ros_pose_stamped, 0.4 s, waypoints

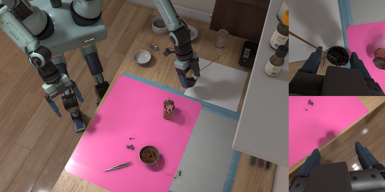R 429 -105 121, 52 16 -84, 30 -96 0, 91. L 479 409 77, 34 15 -93, 41 -91 0, 73. Camera 1136 -90 1177, -50 21 -84, 40 92 0
right_pose: {position: {x: 0.4288, y: -0.1048, z: 0.1210}, orientation: {x: -0.949, y: -0.143, z: -0.278, w: 0.042}}
right_gripper: {position: 0.0914}
left_pose: {position: {x: 0.4785, y: 0.4085, z: 0.0771}, orientation: {x: -0.960, y: -0.209, z: -0.184, w: 0.039}}
left_gripper: {position: 0.0727}

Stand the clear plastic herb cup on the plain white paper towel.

right_pose: {position: {x: 0.4289, y: -0.1049, z: 0.1210}, orientation: {x: -0.949, y: -0.143, z: -0.278, w: 0.042}}
left_pose: {position: {x: 0.4920, y: 0.5229, z: 0.0641}, orientation: {x: -0.933, y: -0.305, z: -0.180, w: 0.060}}
left_gripper: {position: 0.0710}
